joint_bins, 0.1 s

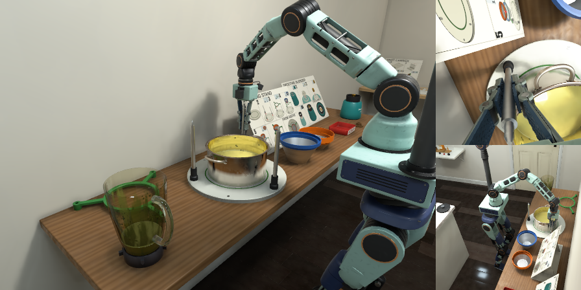R joints -9 51 -29 78 27 58 -116, 618 -83 150, 0 2 -100, -100 -1 0, 15. Torso joints 428. Base. Camera -152 932 564, 63 -68 -37, -74 -67 0

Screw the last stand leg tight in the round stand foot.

124 131 120 127 135 131 170 0 128 128 128 128
